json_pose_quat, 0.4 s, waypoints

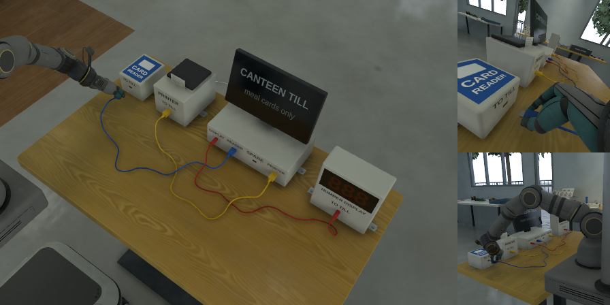R 607 54 801, 48 -2 -88, -1 -100 2, 7, tips 13 24 105, 13 50 106, 5 38 53. Base. Camera -92 -829 1913, 51 32 -80, 57 -82 4
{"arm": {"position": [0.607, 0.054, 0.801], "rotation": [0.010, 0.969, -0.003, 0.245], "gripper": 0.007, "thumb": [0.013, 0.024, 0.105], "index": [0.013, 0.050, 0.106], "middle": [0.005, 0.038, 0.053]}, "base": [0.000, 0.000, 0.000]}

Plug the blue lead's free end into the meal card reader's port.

{"arm": {"position": [0.513, 0.078, 0.788], "rotation": [0.002, 0.956, 0.001, 0.292], "gripper": 0.000, "thumb": [0.014, 0.037, 0.102], "index": [0.015, 0.040, 0.102]}}
